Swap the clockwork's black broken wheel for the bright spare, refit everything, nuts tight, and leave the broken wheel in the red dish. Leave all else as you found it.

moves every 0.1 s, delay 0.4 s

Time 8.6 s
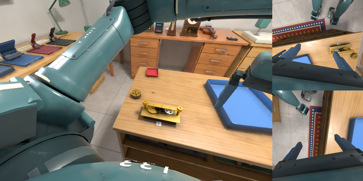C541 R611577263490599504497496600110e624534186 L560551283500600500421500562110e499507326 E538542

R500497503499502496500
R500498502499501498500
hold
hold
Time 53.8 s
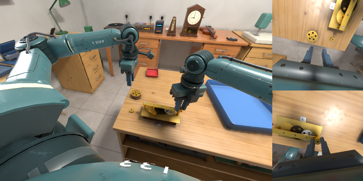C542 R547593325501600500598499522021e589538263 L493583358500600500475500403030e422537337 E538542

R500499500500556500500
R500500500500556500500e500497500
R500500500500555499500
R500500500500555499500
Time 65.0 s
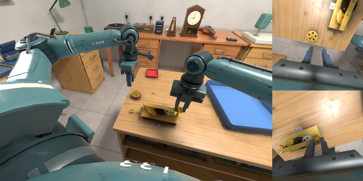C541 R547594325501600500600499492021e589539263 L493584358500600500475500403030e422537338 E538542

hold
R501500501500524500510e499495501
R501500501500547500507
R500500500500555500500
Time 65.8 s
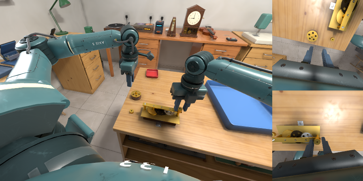C542 R548594325500600500594500467028e589539263 L493585358499600500475500403030e422537337 E538542

R500500500500555500500
R500500500500556500500
R500500500500556500500e499497501
R500500500500555500500
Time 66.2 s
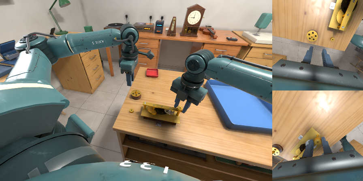C542 R547593325500600500539500408028e589537263 L493583358500600500475500403030e422537338 E538542

R500499500500555500500
R500500500499555500500
R500500500499555500500e499496500
R500500500500556499500
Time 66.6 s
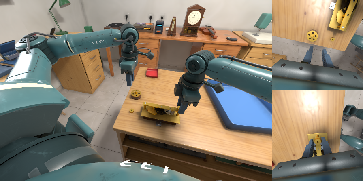C542 R548593325500600500467501406028e589536263 L493583358499600500475500403030e422537338 E538542

R500500500500556499500
R499500500500555500500
R500500500500555500500e500497500
R500500500500555500500
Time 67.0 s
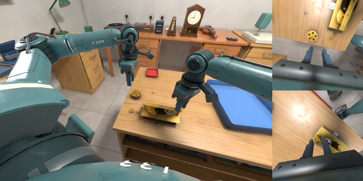C542 R548593325501600500404501471028e589535263 L493583358499600500475500403030e422537337 E538542

R500500500500555500500e500494499
R500501500500556500500
R500500500500556499500
R500500500500555500500
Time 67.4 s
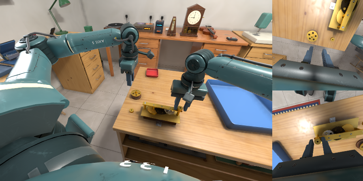C542 R547593325501600500414501551028e589535263 L493584358500600500475500403030e422537338 E538542

R500500500500551500482e500494499
R500500500500532500500
R500499500500507500500
R500499500500478500500
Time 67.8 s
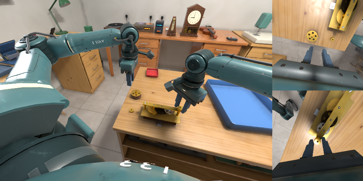C542 R547593325501600500471500596028e589533263 L493583358499600500475500403030e422537338 E538542

R500499500500456500500
R500499500500446500500
R500499500500444501500e501501499
R500499500500445501500
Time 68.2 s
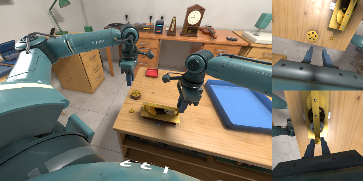C542 R547593325501600500494500600021e589532263 L493583358499600500475500403030e422537337 E538542

R500499500500445500500
R500499499500445500500
R500499499500445500500e501500499
R500499499500444501500
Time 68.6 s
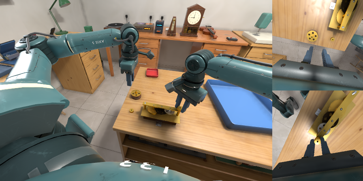C542 R547593325500600500430500571021e589533263 L493583358499600500475500403030e422537337 E538542

R500499499500444501500
R501499499500445500500e500501501
R501499499500445500500
R501499499500445500500
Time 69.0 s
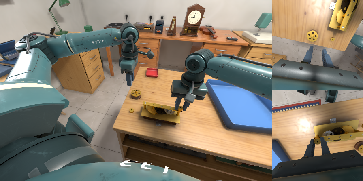C542 R547593325501600500400501496021e589535263 L493583358500600500475500403030e422537337 E538542

R501499500500445500500
R501499500500445500500e499499501
R501499500500445500500
R501499500500444500500
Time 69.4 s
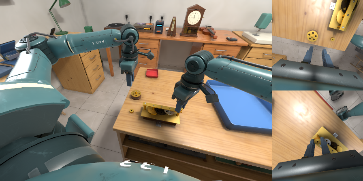C542 R547594325500600500444501417021e589537263 L493584358499600500475500403030e422537337 E538542

R501499500500444500500
R501499500500445500500e499499501
R501499500500445500500
R501499501500445500500
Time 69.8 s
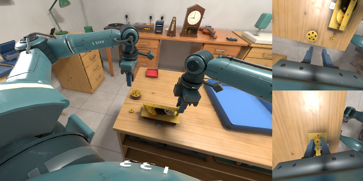C542 R547593325500600500524500403021e589538263 L493584358499600500475500403030e422537337 E538542

R501499501500445500500e499500501
R501500501500445500500
R501500501500448501500
R500500501500468501500
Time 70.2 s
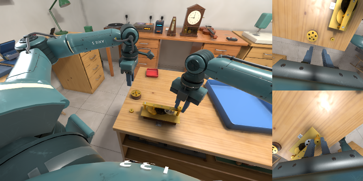C542 R547593325501600500588499453021e589538263 L493583358499600500475500403030e422537338 E538542

R500499501501489500500
hold
hold
hold
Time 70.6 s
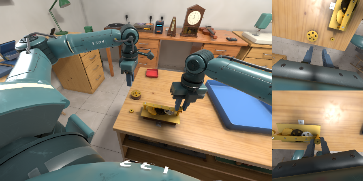C542 R547593325500600499598500519021e589539263 L493584358499600500475500403030e422537338 E538542

R501492500500504500500 Le500505500
R503486499500508500500
R512487496500512500500
R521492493500515500500
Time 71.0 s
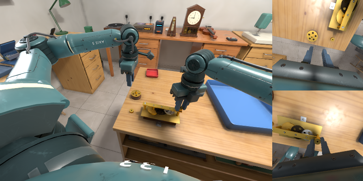C542 R547592325500600500598500520021e589539263 L493583358499600500475500403030e422537338 E538542

R528498490500517500500
R529503490499518500500
R523511492499518500500
R514519495500517500500
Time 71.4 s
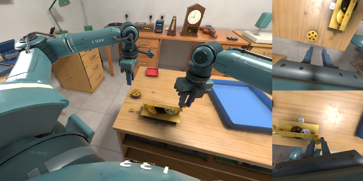C542 R552586324500600500600500504021e593536260 L493582358500600500475500403030e422537338 E538542

R507528497500517500500e505510496
R502533499500518500500
R500533500500517500500
R500531500500516500500
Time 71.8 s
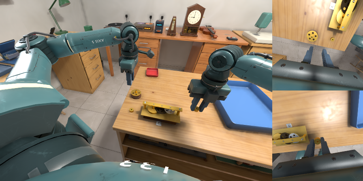C542 R563592320500600500597500474021e600538255 L493582358500600500475500403030e422537338 E538542

R500525500500513500500
R499517500500509500500
R499510500
R500506500
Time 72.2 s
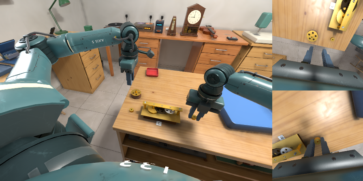C542 R563606320500600500587500451021e600545255 L493582358499600500475500403030e422537338 E538542

hold
hold
R500500500
hold
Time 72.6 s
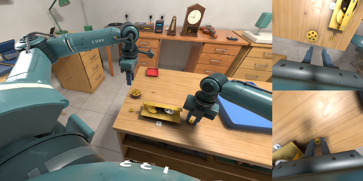C542 R563611320500600500584500446021e599548255 L493582358499600500475500403030e422537338 E538542

R500500500500500500510
R500500500500500500509
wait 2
R500499500500501500500
R500494500500504500500
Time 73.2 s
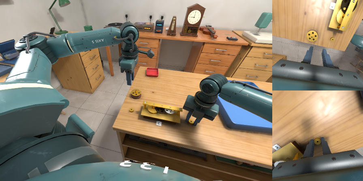C542 R563611320500600500584500446030e599548255 L493582358499600500475500403030e422537338 E538542

R500488500500508500500
R500482500500513500500
R500477500500516500500
R500474500500518499500
R500474500500518500500e501485500
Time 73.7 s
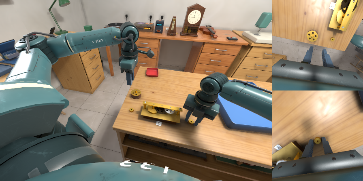C542 R563608320500600500581500441030e600547255 L493582358499600500475500403030e422537338 E538542

R501475500500518500500e500484500
R501476499499518500500 L502500499500500500497
R501479497499518500500 L509502493
R502481495500518500500 L519503485
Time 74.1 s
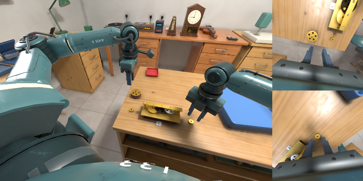C542 R563597320500600500563500422030e600541255 L493582358499600500475500403030e422537338 E538542

R503484492500518500500 L530505476
R503486489500518500500 L538506470
R504489485500518500500 L542507468
R505492481500518500500 L543507467e541496511
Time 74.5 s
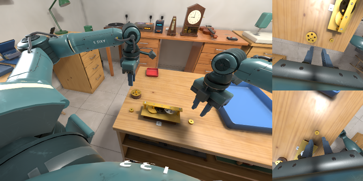C542 R563588318500600500539500408030e601537254 L497583355499600500475500403027e425537339 E538542

R506495478499518500500e513494484 L541506467e541498510
R507497477499518500500 L538505470e539501507
R507498477500518500500 L529505477e531500504
R506501478500517500500 L519504485e522499501
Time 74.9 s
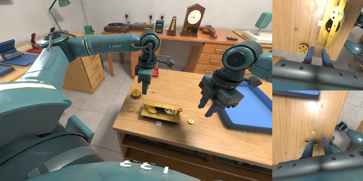C542 R565581311500600501509501400030e605533249 L517585339499600501475500403027e441535344 E538542

R504500483499512500500 L509501493
R503500489499508500500 L502500498
R502499495
hold
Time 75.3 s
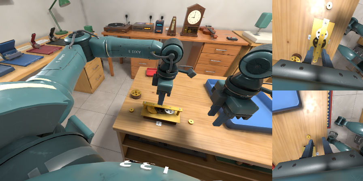C541 R568582302500600501485501401030e611532241 L528587331499600500475500403027e455535346 E538542

hold
hold
hold
L500507500
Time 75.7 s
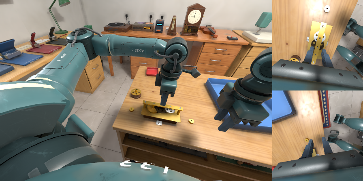C542 R569581299500600500478500402030e613532239 L528587330500600500475500403027e456535346 E538542

L500514500499501499500
L500516500
L500513500500500500500
L500507500
hold
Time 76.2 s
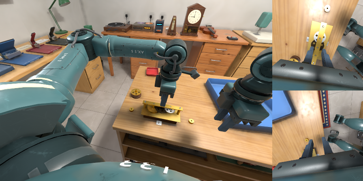C542 R569581299500600500478500402030e613532239 L528591330500600499475500403027e455536346 E538542

hold
L500500499500500500481
hold
L500500500
